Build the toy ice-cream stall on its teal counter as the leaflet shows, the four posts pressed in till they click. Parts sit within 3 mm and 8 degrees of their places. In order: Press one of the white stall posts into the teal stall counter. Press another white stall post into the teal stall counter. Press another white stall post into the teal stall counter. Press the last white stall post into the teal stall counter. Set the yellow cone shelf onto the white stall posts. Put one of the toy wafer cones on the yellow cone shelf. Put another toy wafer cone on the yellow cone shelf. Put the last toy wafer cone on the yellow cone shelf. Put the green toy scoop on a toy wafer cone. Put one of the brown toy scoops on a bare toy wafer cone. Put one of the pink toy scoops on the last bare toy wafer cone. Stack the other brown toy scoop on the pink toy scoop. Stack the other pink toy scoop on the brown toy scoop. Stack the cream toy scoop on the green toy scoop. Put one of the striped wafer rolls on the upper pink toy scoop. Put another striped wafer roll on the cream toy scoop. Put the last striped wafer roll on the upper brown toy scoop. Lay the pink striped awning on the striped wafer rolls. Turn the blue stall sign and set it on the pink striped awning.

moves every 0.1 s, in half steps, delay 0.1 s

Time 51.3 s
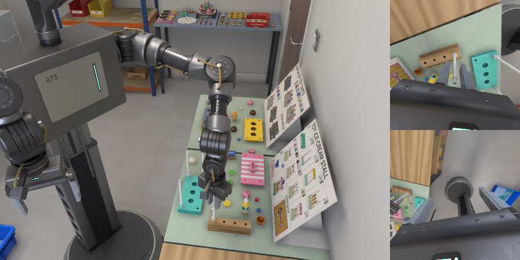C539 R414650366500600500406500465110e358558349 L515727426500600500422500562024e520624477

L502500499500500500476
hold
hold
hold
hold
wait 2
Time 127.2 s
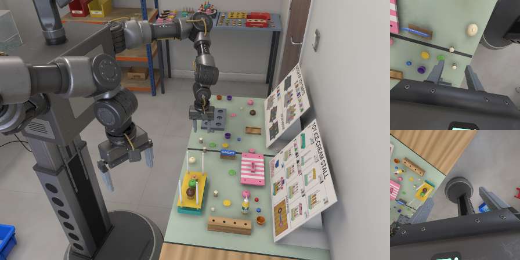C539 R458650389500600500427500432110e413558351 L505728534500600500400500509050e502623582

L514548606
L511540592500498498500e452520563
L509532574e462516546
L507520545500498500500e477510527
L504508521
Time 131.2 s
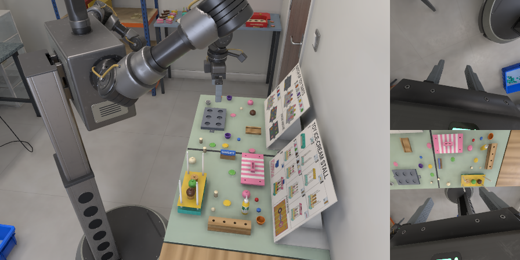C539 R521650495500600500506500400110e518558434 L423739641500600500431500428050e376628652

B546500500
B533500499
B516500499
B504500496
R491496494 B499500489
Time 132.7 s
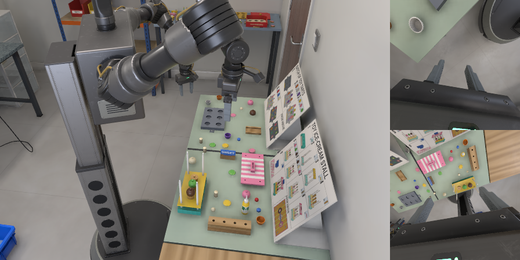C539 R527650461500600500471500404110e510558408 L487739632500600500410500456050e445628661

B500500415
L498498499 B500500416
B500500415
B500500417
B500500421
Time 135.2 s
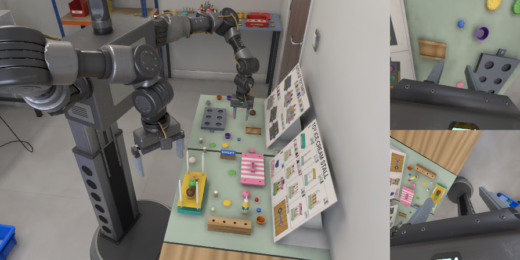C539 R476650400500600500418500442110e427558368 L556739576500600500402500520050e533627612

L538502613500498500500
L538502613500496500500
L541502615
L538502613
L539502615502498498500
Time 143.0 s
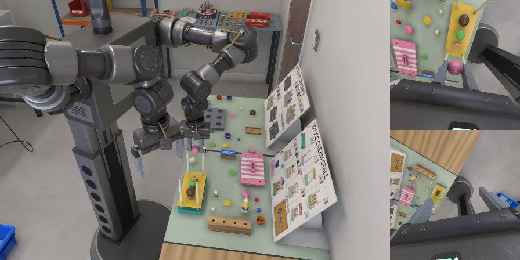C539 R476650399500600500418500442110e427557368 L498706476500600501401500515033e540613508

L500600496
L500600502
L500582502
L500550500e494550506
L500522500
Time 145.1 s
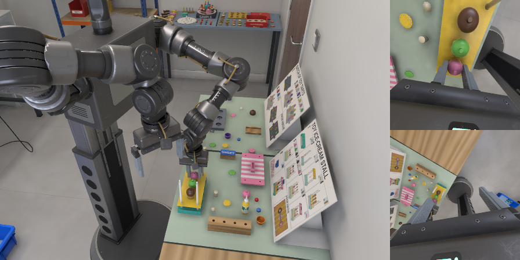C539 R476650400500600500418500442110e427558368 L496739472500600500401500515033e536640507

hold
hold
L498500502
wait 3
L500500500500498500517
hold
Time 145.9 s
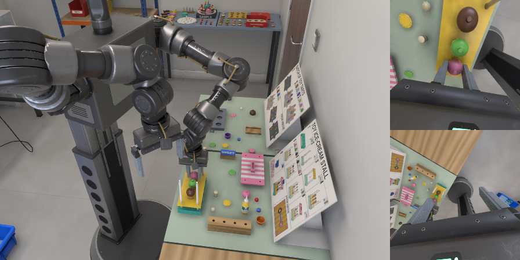C539 R476650400500600500418500442110e427558368 L496739472500600500401500515033e536640507

L500500500500500500500
hold
hold
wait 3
L500486502
L500466502
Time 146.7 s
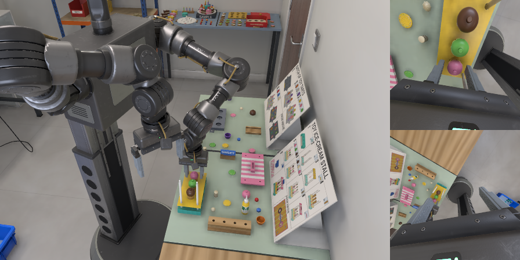C539 R476650400500600500418500442110e427558368 L496739472500600500401500514050e536640507

L500436502
L500408502
L504390506e516406500
L508386512e512386500
L512402522e512386512
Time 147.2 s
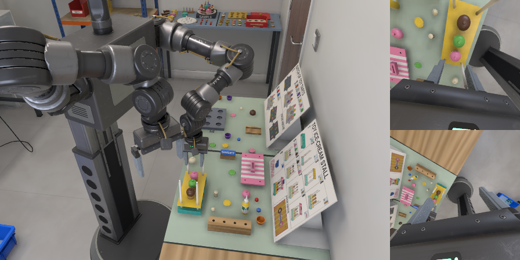C539 R476650400500600500418500442110e427558368 L497719473500600500401500514050e539627507

L519428534e515414528
L529458553
L544484577
L556504593
L558518601
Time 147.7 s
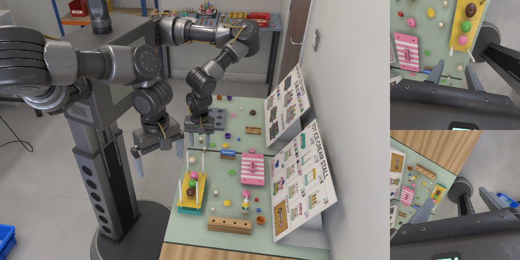C539 R476650399500600500418500442110e427557368 L504706485500600500401500514050e544609516

L558526603
L558528603
L558528603
L558528603
L558528601
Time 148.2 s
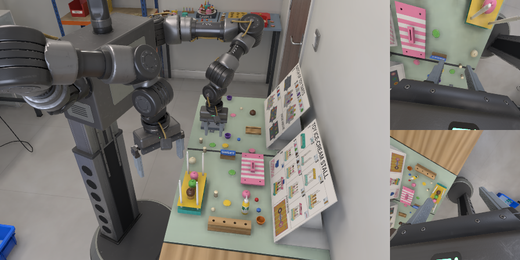C539 R476650400500600500418500442110e427557368 L517712507500600500401500514050e552614548

L558528601
L556528601
L558528601
L558528601
L558528601
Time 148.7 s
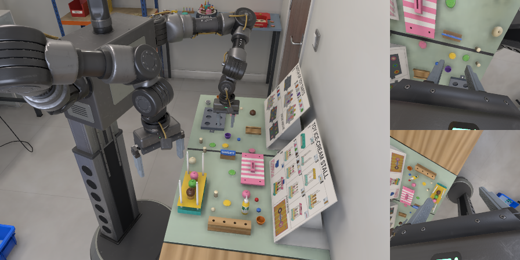C539 R476650400500600500418500442110e427557368 L533719535500600500401500514050e548619582

L558528601
L558528601
L558528601
L558528601
L558528599
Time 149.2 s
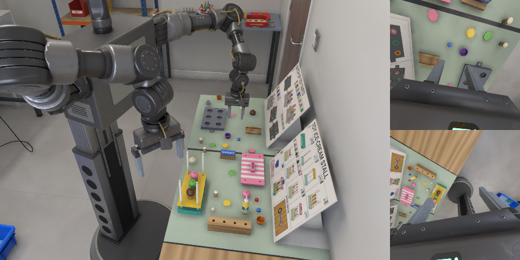C539 R476650400500600500418500442110e427557368 L547726559499600500401499514050e537621606

L558528601
L558528601
L558528599
L558528603
L558528601
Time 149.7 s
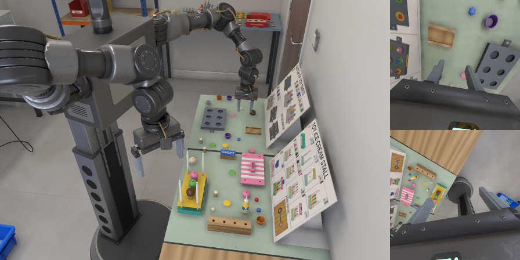C539 R476650400500600500418500442110e427557368 L562734584499600500401499515050e530623616

L556528597
L554528595
L546530577
L531534551502502498500
L517528526
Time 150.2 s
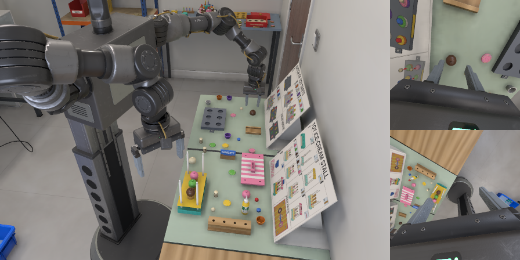C539 R476650400500600500418500442110e427557368 L574740605499600500401500514050e530628615

L504516510
hold
hold
hold
L502512500
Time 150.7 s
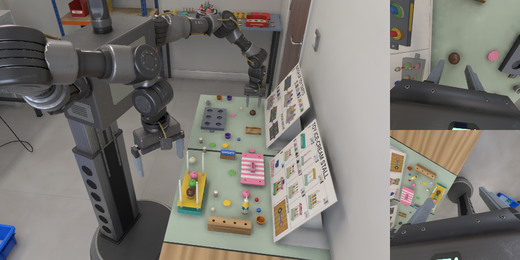C539 R476650400500600500418500442110e427557368 L576744608500600500401500515050e531631613

L504526498
L502542496
L502548496
L500544500
L500532500
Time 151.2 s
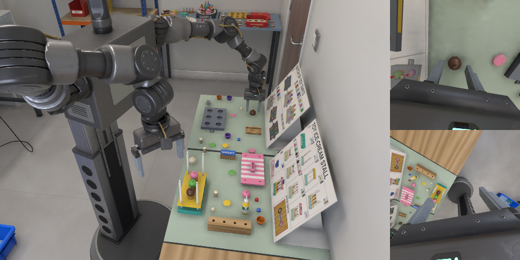C539 R476650400500600500418500442110e427557368 L576752608500600500401500515050e533636609

L500518500
hold
hold
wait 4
L502498500
hold
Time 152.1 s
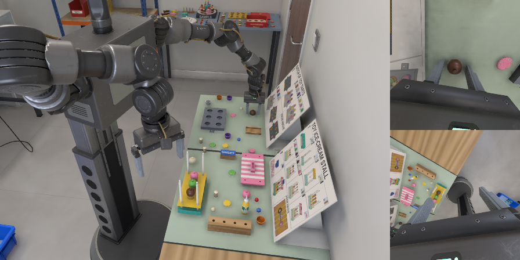C539 R476650400500600500418500442110e427557368 L576755608500600500401500515050e533639607

hold
hold
L500500500500500500460
L500500500500500500460
L500500500500500500460
L500500500500500500467
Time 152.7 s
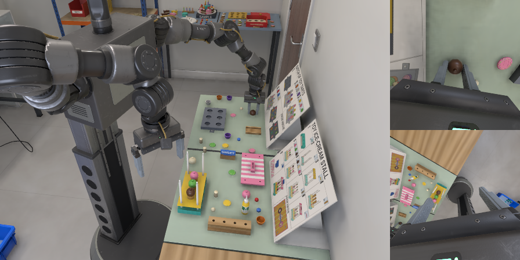C539 R476650400500600500418500442110e427557368 L577755608500600500401500515033e533639606

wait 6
L498488498
L496468496
L490452484
L479450466
L467454443
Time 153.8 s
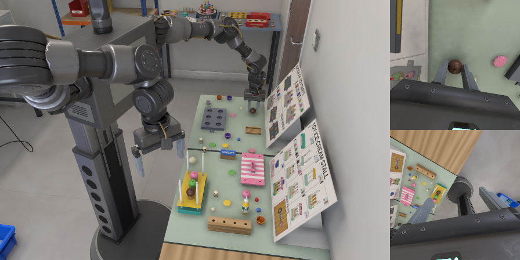C539 R477650400500600500418500442110e427557368 L576750607501600500401501515033e532635610

L452460421500498502500e492464520
L444462405
L442466401
L444466401
L442466399
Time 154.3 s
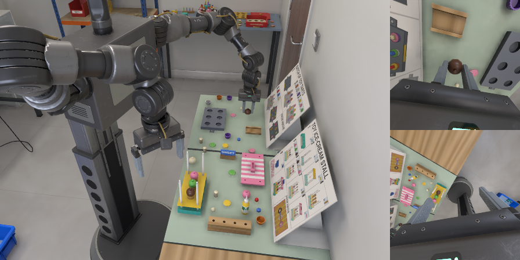C539 R476650400500600500418500442110e427558368 L565740588500600501401500514033e530627615

L442464399
L442466399e525492469
L442466399e531492461
L442466399e537492451
L442464399e539498443
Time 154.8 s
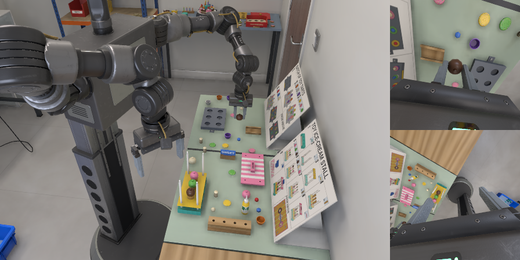C539 R476650400500600500418500442110e427558368 L550732564500600501401500514033e534625609

L442464401e542498429
L442466401e546494415
L442466399
L442466399
L442466401
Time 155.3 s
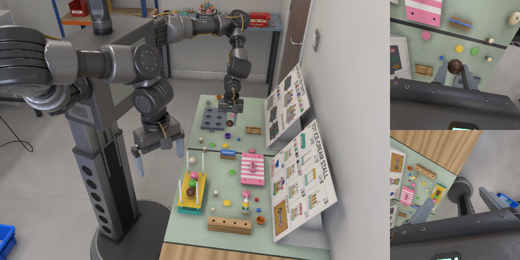C539 R476650400500600500418500442110e426558368 L536723539500600500401500515033e545624591

L442466401
L440464401
L442464399e519466356
L442464399e509452348
L442466399e499454350
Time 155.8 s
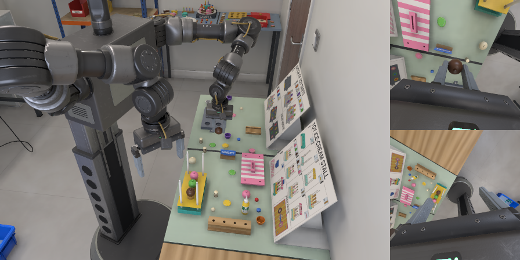C539 R476650400500600500418500442110e426558368 L522715515500600500401500515033e552621561

L440466401e485466362
L442466399
L442470399e467462373
L442476401e455458373
L442488403e451470383
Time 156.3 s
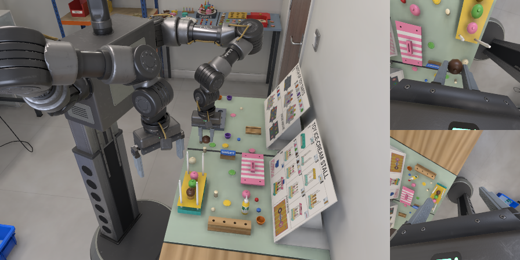C539 R476650400500600500418500442110e427558368 L507706491500600501401500514033e548611526

L450506417
L465526441
L481554466
L494582486
L498590498
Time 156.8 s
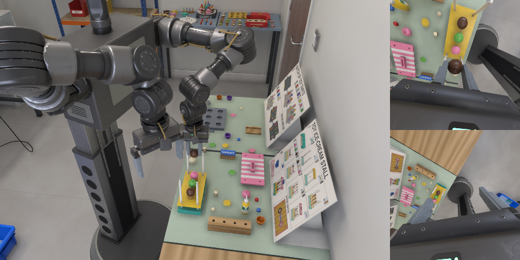C539 R476650399500600500418500442110e427557368 L497710473500600501401500514033e539612506

L500574502e498572504
L500546500e498552506
L500522502e500528506
Le500502500
L500500502
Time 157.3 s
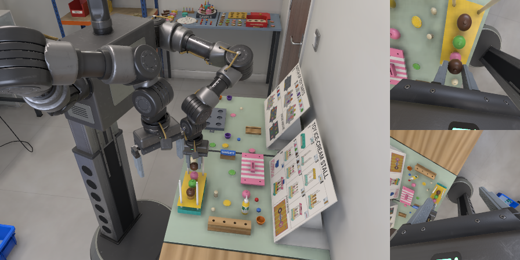C539 R476650399500600500418500442110e427558368 L496725472500600501401500514033e538627505

hold
hold
hold
L500508500
L498518500
L498524500
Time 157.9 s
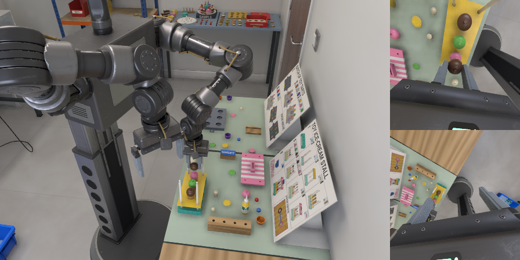C539 R476650399500600500418500442110e426558368 L496726473500600501401500515033e538627505

L498524500
L500522500
L500518500
L500514500
L500512500
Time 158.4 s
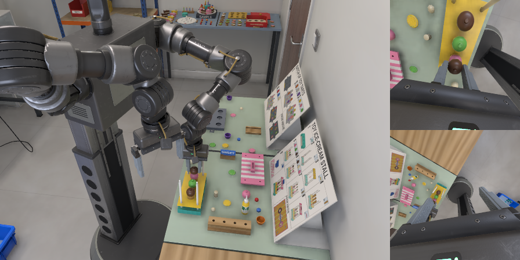C539 R476650400500600500418500442110e427558368 L496731472500600501401500515033e537632505

L500508500
hold
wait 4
L498502500
hold
hold
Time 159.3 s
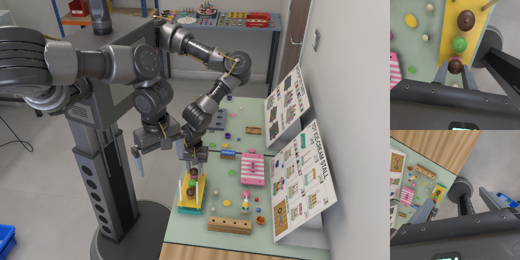C539 R476650400500600500418500442110e427558368 L496733472500600501401500515033e537633505

hold
L500502502500500500517
hold
hold
L500500500
hold
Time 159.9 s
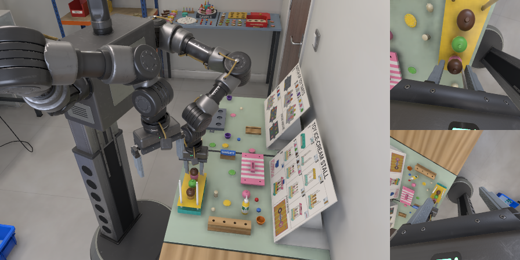C539 R476650400500600500418500442110e427558368 L496733473500600501401500515050e537633505

hold
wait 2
L500488500
L500468500
L500438500
L500410500
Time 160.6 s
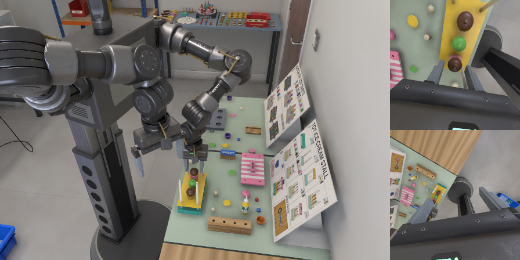C539 R476650400500600500418500442110e427558368 L496730472500600500401500514050e537631505

L502398500
Re500498500 L504404500500498500500e506416502
L516432498500496500500
L532466493500494500500
L554504491502490500500
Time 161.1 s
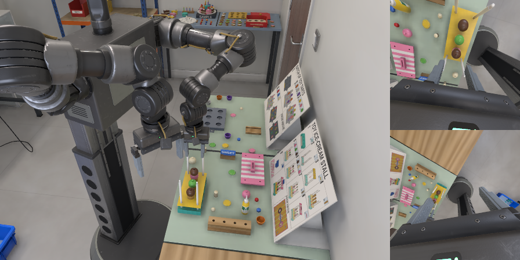C539 R476650400500600500418500442110e427558368 L498709472500600500401500513050e539614506

L576534486502486500500
L590556482500484500500
L596564482498484500500
L594564482498484500500
L596564482500482500500e502538510
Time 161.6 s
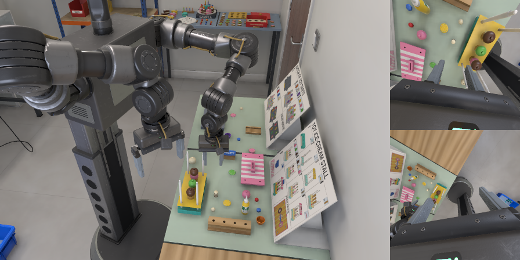C539 R476650400500600500418500442110e427558368 L518719468500600501400500501050e543619513

L596566480500482500500
L596566480498482498500
L594566482498484498500
L592566482498484498500
L576562484498486498500
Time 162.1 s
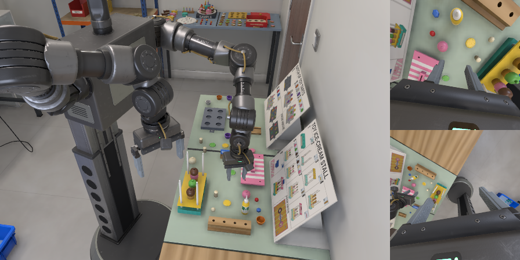C539 R476650399500600500418500442110e427557368 L538733464499600501401499487050e543630514

L550554489500490498500
L524536493
L508520498
L502504498498500498500
hold
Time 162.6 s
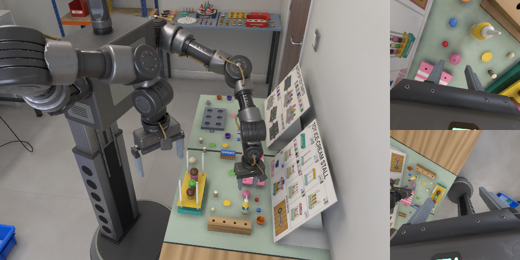C539 R476650399500600500418500442110e427557368 L550744462500600501402500480050e538639510

L500500500
L500502500
L500514500
L500526498
L500540500
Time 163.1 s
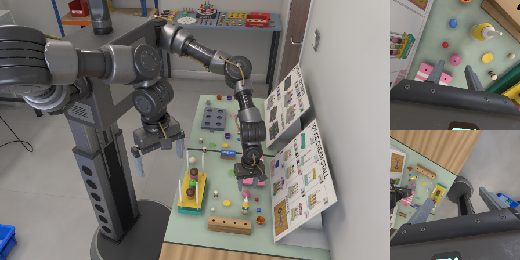C539 R476650400500600500418500442110e427557368 L550745461500600500402500480050e538639510

L500546500
L500544500
L500534500
L500518500
hold
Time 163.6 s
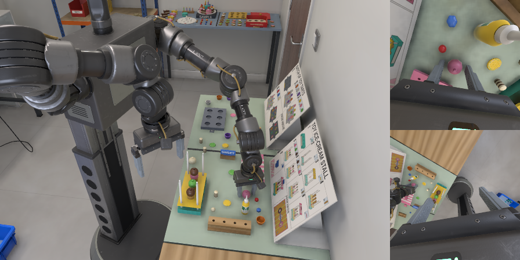C539 R476650400500600500418500442110e427557368 L550755461500600500402500480050e534647507

hold
hold
L500500500500500500460
L500500500500500500460
L500500500500500500460
L500500500500500500460
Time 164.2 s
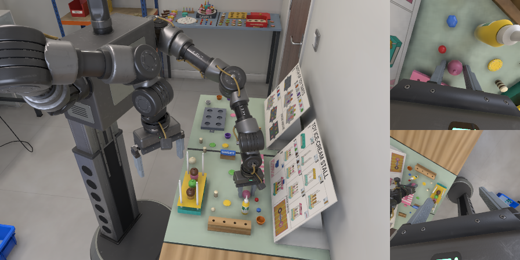C539 R476650400500600500418500442110e427557368 L550756461500600500402500480036e533648507

L500500500500500500490
L500500500500500500490
L500500500500500500490
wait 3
L498488500e508484502
L498468500e518468508
L496440502e528448515
L490416502
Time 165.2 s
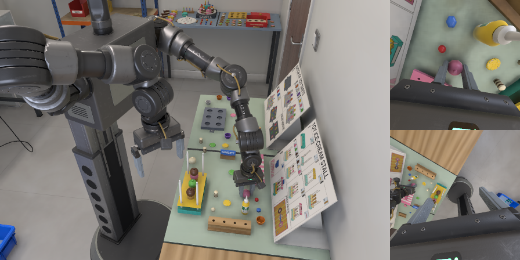C539 R476650400500600500418500442110e427558368 L550753461500600500402500480032e535645507

L482398500500502502500
L476392501500504502500
L472390501
L470390499502504500500e516420514
L470390499502504500500e512420508
